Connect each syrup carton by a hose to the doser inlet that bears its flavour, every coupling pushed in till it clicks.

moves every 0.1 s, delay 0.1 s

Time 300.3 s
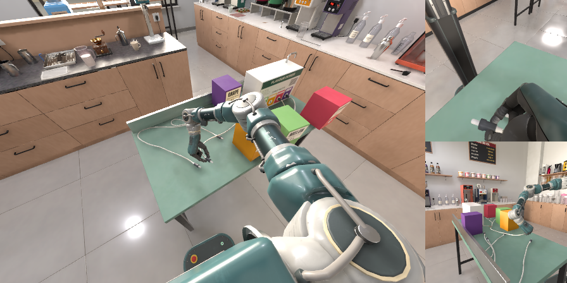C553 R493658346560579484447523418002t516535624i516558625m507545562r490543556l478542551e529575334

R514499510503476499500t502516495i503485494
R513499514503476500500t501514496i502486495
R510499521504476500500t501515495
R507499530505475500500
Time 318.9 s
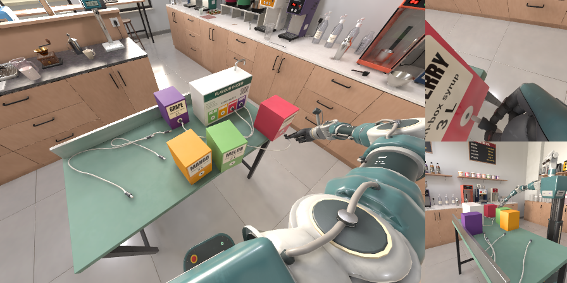C553 R610662383429569514561550562002t516534624i517558626m507545562r490543556l478542551e605566299

R496499502
R496498502t502515495
hold
hold
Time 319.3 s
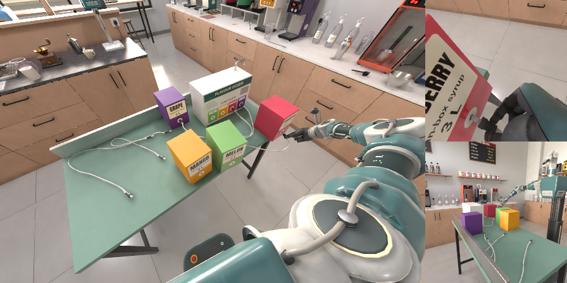C553 R609663385429569514561550562002t516534624i517558626m507545562r490543556l478542551e604567300

hold
R500499496
R502499493
R504499491
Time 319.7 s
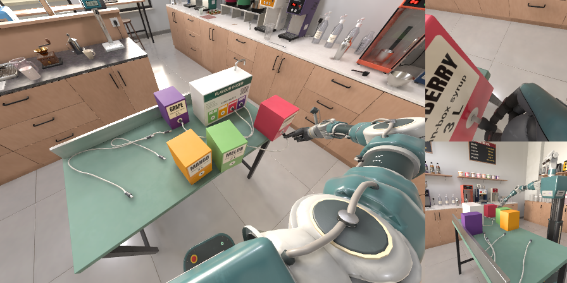C553 R609663385429569514561550562002t516534625i517558626m507545562r490543556l478542551e604567300

R504498492
hold
hold
hold
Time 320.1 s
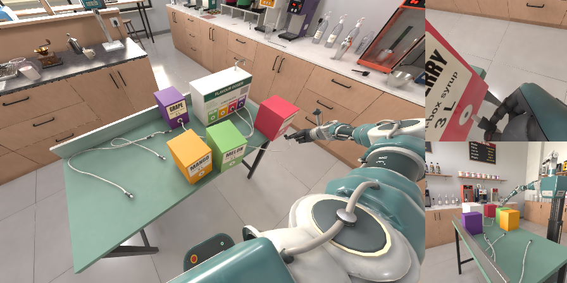C553 R610663383429569515561550562002t517534625i517558626m507545562r490543556l478542551e605566299

R497499499
R495499500
R495499501
R495498502
